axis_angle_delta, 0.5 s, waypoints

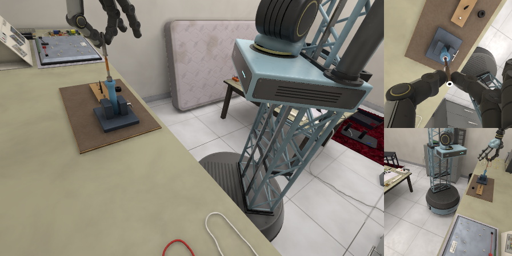R 560 184 1077, -3 -8 -100, -44 -89 8, 5, tips 0 -14 175, 30 102 174, 0 14 177, -30 94 176. Camera 323 682 1209, -3 -79 -61, -99 -5 10

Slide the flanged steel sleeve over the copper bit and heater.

position: -0.1 0.0 -1.1; rotation: 0.49 -0.86 -0.15 0.1; gripper: 0.0; thumb: 0.0 0.6 -0.2; index: 0.0 0.6 -0.4; middle: 0.0 -1.1 -0.4; ring: 0.0 0.0 0.0
